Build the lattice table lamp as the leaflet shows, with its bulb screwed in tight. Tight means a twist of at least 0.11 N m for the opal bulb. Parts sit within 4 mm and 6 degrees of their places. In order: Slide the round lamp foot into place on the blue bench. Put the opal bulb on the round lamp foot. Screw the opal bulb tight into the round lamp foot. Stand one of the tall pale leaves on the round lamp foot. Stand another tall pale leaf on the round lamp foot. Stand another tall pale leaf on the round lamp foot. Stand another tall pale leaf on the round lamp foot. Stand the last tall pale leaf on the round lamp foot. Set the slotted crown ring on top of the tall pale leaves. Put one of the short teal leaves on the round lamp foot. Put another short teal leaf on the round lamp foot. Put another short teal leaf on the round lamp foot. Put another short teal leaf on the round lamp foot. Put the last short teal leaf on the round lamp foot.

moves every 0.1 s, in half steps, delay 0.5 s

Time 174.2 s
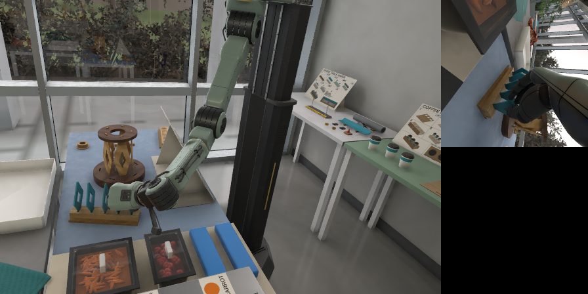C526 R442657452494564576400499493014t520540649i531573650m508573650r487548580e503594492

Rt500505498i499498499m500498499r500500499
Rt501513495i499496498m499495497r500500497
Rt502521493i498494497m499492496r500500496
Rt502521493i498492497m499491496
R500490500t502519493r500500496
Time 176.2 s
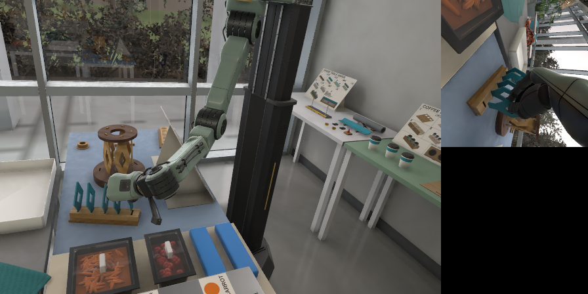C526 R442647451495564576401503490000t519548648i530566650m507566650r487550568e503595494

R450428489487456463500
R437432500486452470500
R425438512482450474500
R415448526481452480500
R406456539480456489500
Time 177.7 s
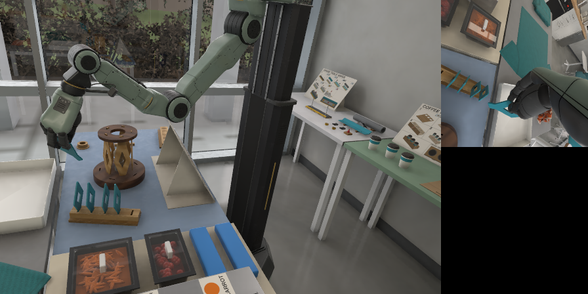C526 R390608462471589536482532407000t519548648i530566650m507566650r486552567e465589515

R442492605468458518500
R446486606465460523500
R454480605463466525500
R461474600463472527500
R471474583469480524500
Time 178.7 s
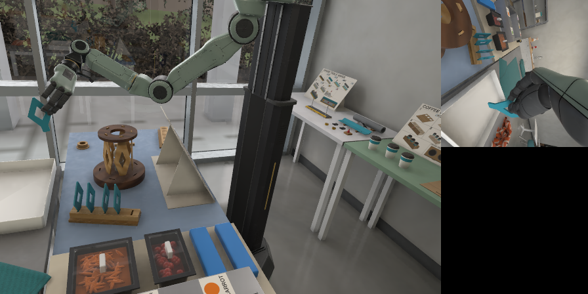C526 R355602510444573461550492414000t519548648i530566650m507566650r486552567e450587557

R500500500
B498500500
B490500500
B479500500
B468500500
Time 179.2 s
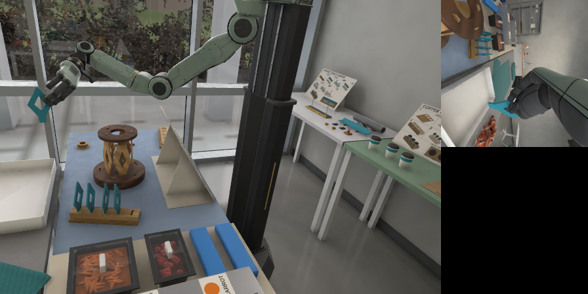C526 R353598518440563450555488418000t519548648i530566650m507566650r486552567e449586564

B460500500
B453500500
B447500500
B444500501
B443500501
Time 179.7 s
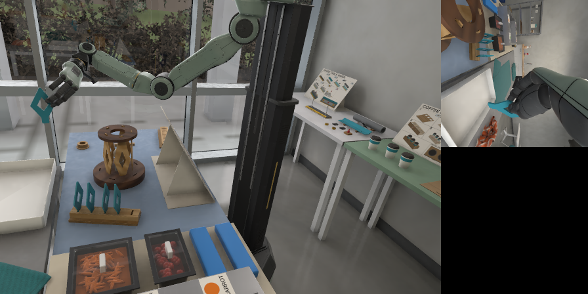C526 R357599521440564451555488418000t519548649i530566650m507566650r486552567e456586568

B445500500
B448500500
B454500500
B462500500
B471500500
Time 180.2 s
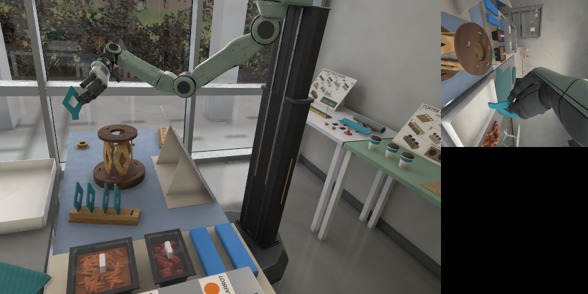C526 R382599536440563451555488418000t519548649i530566650m507566650r486552567e481586584

B481500500
B492500500
hold
hold
R495528511499498496500 B500500500
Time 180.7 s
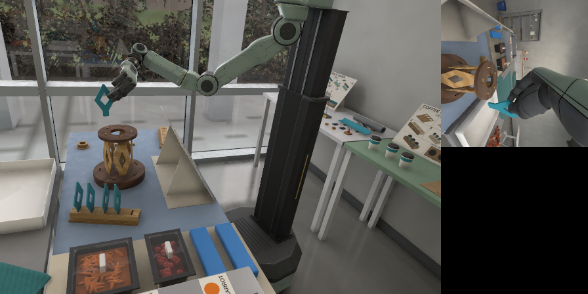C526 R403598550440563451555488418000t519548649i530566650m507566650r486552567e501586596

R496554527497498492500
R494578531497500492500
R490596528497500494500
R491606519498500498500
R491604509498502502500
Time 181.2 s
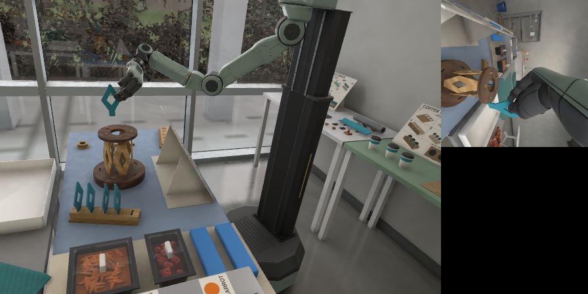C526 R406599552440563451555488418000t519548649i530566650m507566650r486552567e502586598

R496600501501502504500
R497592496505502505500
R498582488505502507500
R501564478505502505500
R504542471506500501500
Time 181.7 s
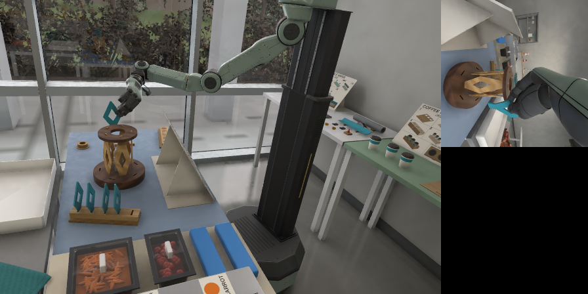C526 R403624559444564448555482419000t519548649i530566650m507566650r486552567e500583602

R510524470
R513512474
hold
R502498498500502502500
hold
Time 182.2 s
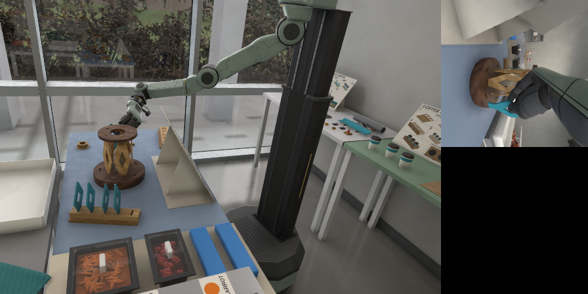C526 R403646555440563450555487418000t519548649i530566650m507566650r486552567e496578599

hold
hold
R509502493
R516502486500502502500
R515506488
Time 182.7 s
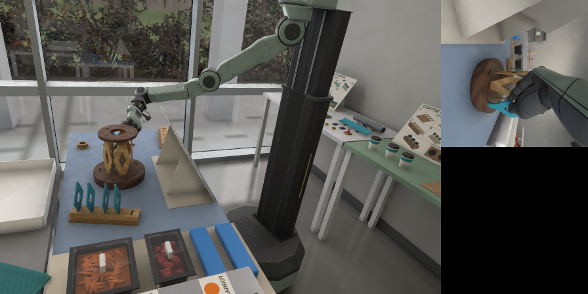C526 R405649551440563451555488417000t519548649i530566650m507566650r486552567e499583597

R507510495
R500514498
R498514500
R500508500
hold
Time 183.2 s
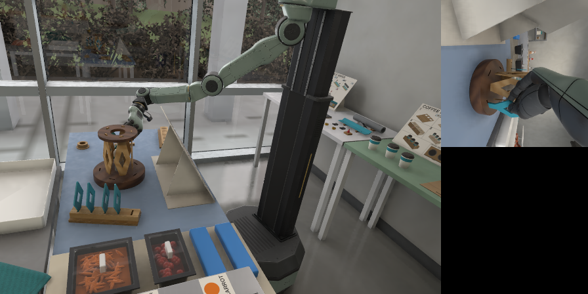C526 R407649549439563452554489417000t519548649i530566650m507566650r486552567e505589596

hold
hold
R502508498505500503500
R503516495507500505500
R503520495505500503500
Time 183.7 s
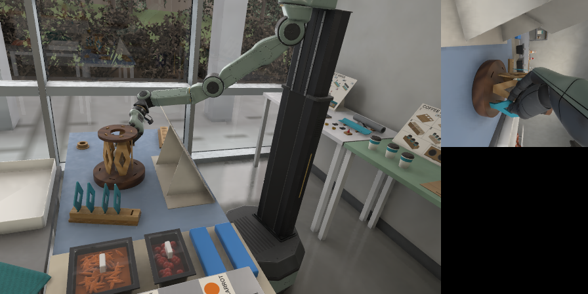C526 R407652549439563452554489417000t519548649i530566650m507566650r486552567e503588596

R501518496504500501500
R502510498
hold
hold
hold
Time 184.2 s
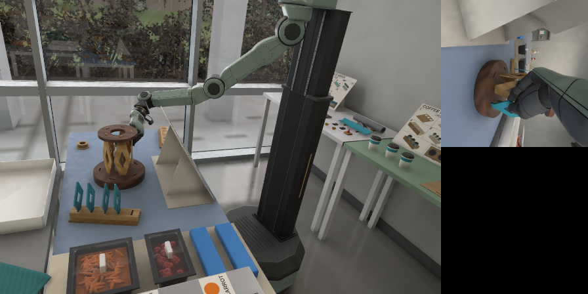C526 R408654548438563453555492417000t519548649i530566650m507566650r486552567e505589595

Rt500509497i499495498m500496498
Rt500501500i500499500m500500501
Rt500499500i500501500m500501500
hold
Rt500500499i500501499m500501499
Rt500500499i500502500m500502500
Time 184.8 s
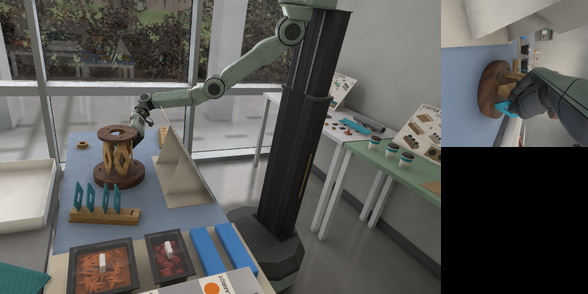C526 R408656548437563454555494416000t519548649i530566650m507566650r486552567e505589595

Rt500497499i500504500m500505500
Rt500497500i500503500m500505500
Ri500501500m500506500
R500500498i500499500m500506501
R509498505t500501500
R524494517t500501500m499505502
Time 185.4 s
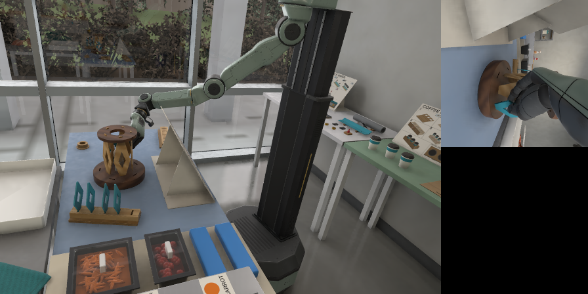C526 R408656548437563454555494416003t519545648i530568649m507567649r486552567e505589595

R532490524
R525486521502502500500t500499500m500498500r500498505
R507478519508504499500i500501500m501497500r500499506
R489464524518506496500t501499500r500499506
R478444529525512493500r501499506
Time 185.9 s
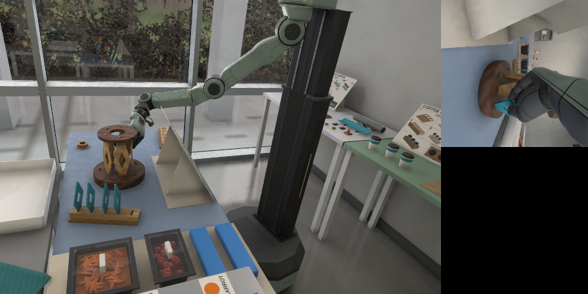C526 R408656549438563454555494417009t519542648i530570649m507572649r486552567e506590595

R474428534529520492500r501498505
R478420531529526490500r501498505
R488418514524534485500r500499503
R497420494518542481500
R508428471509546481500
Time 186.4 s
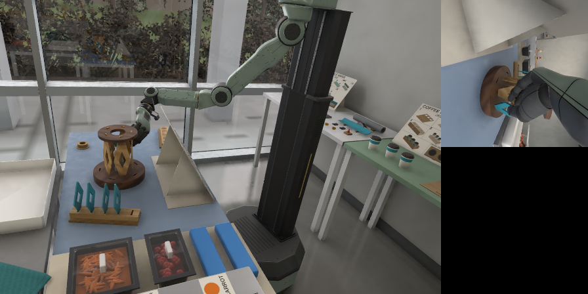C526 R412651556437567461552499415009t519542648i530570649m507571650r486551573e514598596

R516434455501548480500
R525438444495550478500
R530442435491550479500
R535450429489550477500
R538456420487552478500
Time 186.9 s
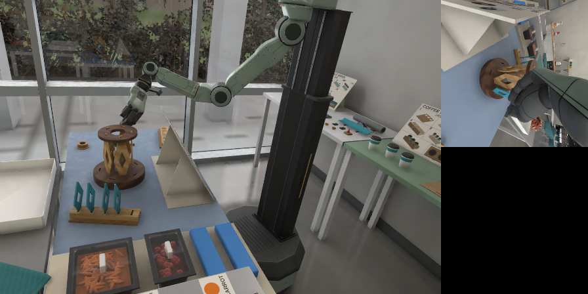C526 R408630563441581496527515405009t520542648i530570649m508571650r487548580e513597592

R541468414487552478500
R540486406491552475500
R541504402496554474500
R543522397503556475500
R545534397507554477500
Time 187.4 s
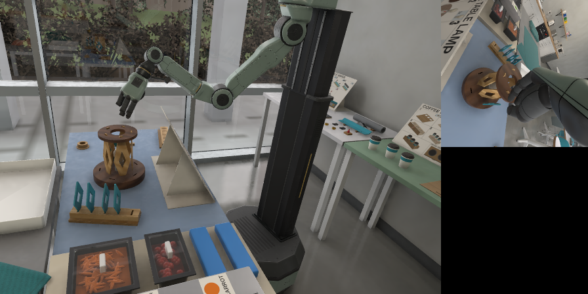C526 R416614547463592515483509402009t520542648i530570649m508571650r487549580e513596581

R547540401512550482500
R550546404517548490500
R556550408522546497500
R563552413527542502500
R566550418530538510500
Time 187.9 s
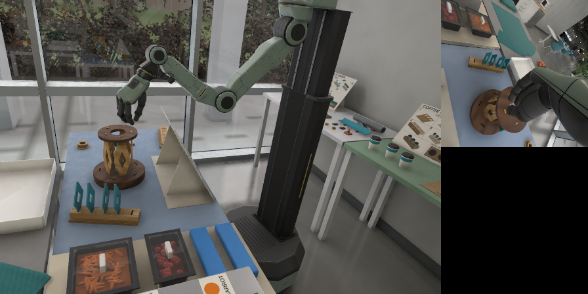C526 R430613519499597522435516426009t520542648i530570649m508571650r487549580e516593561

R569544426530532516500
R570536436529524522500
R571530444528518526500
R570524448526514531500
R570516452527506535500
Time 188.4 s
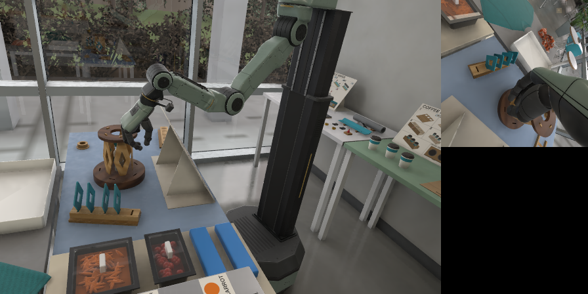C526 R447626494518591538411531467009t520542648i530570649m508571650r487549580e524587539

R570508454525502537500
R559504462518500532500
R543500472511496525500
R522498487506496513500
hold
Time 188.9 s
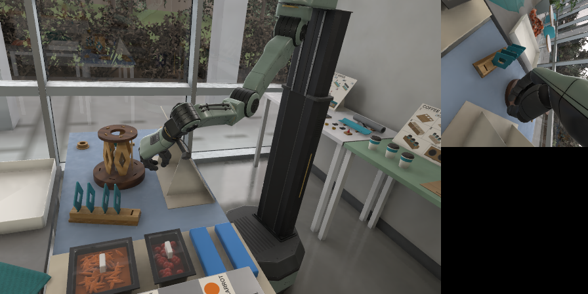C526 R464634479509582557402516492009t520542648i530570649m508571650r487549580e535582525

R500500502
hold
hold
B505500500
B516500500
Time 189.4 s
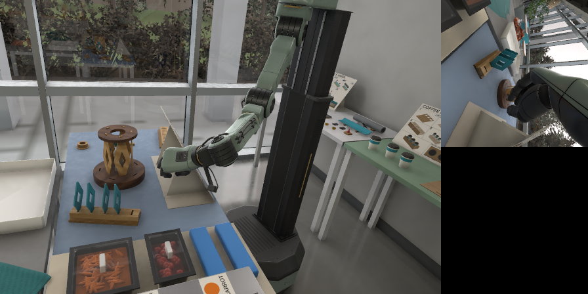C526 R477634471488572569401491492009t520542648i530570649m508571650r487549580e547578515

B528500500
B538500500
B547500501
B552500501
B554500500
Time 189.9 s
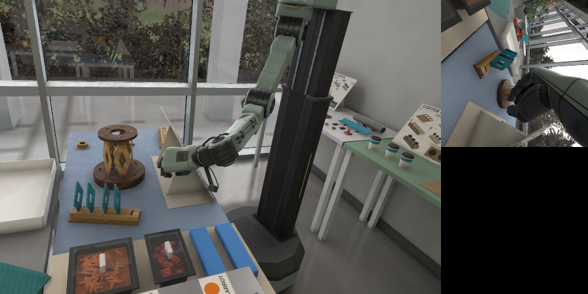C526 R476634470488572569401491492009t520542648i530570649m508571650r487549580e544579514

R500500500 B553500500
B549500501
B543500501
B535500500
B524500500
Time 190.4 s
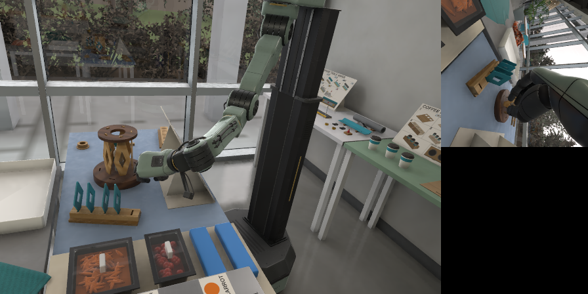C526 R455635457488572569401491492009t520542648i530570649m508571650r487549580e523579500

B511500500
hold
hold
hold
hold
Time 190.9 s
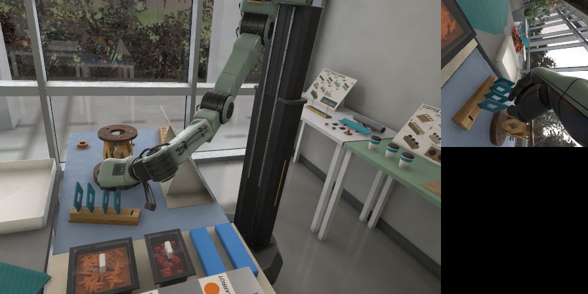C526 R435635443488572569401492492009t520542648i530570649m508571650r487549580e504578488

hold
hold
hold
hold
hold
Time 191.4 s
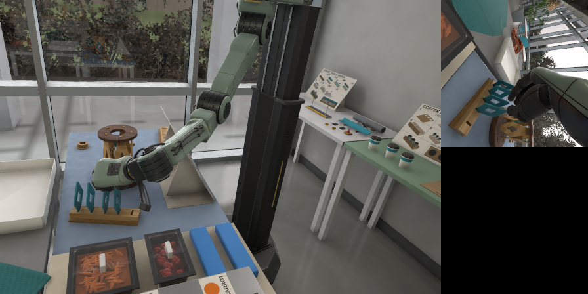C526 R434634443488572569401491492009t520542648i530570649m508571650r487549580e504578487

hold
R500506500e500506500
R500520500e500520500
R500534500e500536500
R500538500e500540500
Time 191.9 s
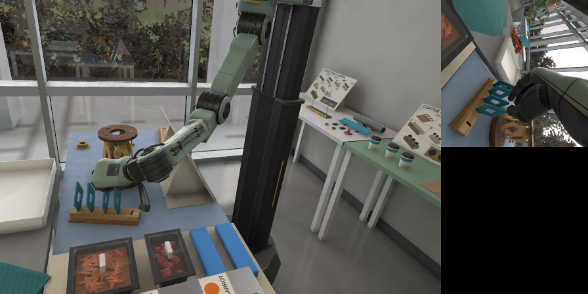C526 R434634443488572569401491492009t520542648i530570649m508571650r487549580e504578487

R500530500e500532500
R500514500e500516500
hold
hold
hold
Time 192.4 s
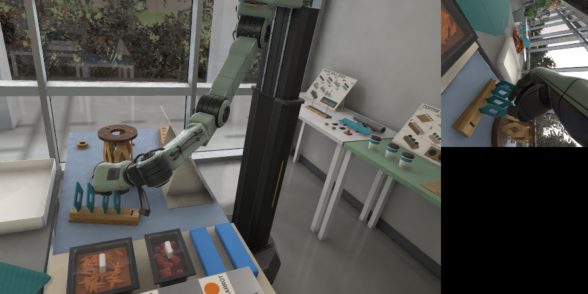C526 R434640443488572569401491492009t520542648i530570649m508571650r487549580e504585487

hold
R489512508501502492500t500496500i500504500m501503500
R478524515502502486500t500495500i500505500m501505500
R481532521501502490500
R491540523499502494500m500502500
